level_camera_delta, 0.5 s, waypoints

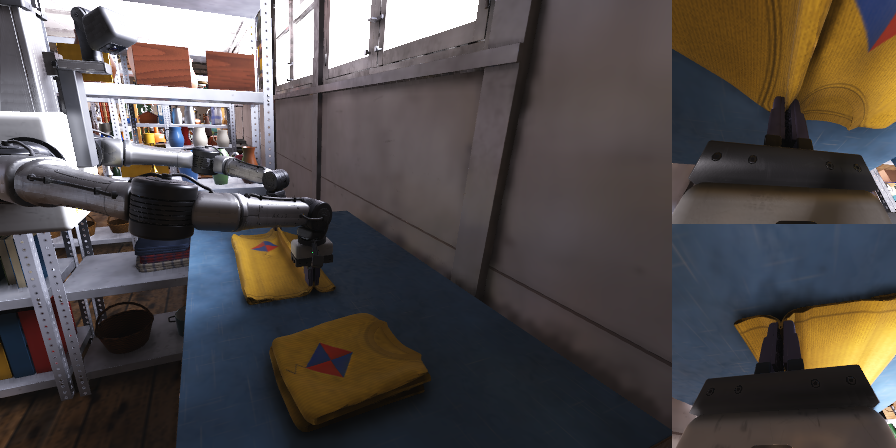R -49 398 754, 1 100 0, -93 1 -37, 5. L -206 397 1154, 0 100 -1, -93 0 -36, 4. Base. Camera 437, 1 31 95, 100 -3 0

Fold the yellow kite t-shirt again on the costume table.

R489457495500500500502 L488458496500500500496 B500500500
